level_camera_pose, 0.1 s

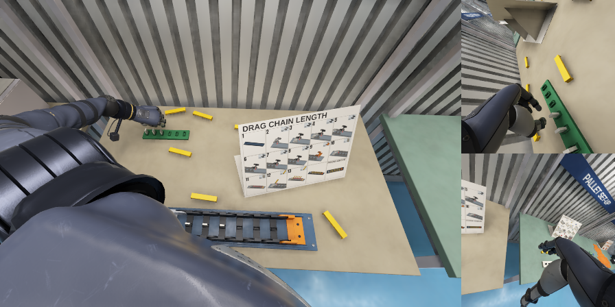R 582 330 19, 0 100 0, 55 0 84, 96, tips 15 -12 123, 21 106 124, 4 106 125, -13 107 122, -28 104 102. L -311 678 543, 1 91 41, -100 0 2, 6, tips 14 -32 124, 15 -62 126, 6 -44 74, -10 -40 66, -21 -39 60. Base. Camera 752, 0 86 51, 100 0 0
R645582255500600500555500584096t500500500i500500500m500500500r500500500l500500500 L422670386501591541400500502006t500500500i500500500m500500500r500500500l500500500 B500500500

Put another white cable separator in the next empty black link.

L422673386501591541400500502007
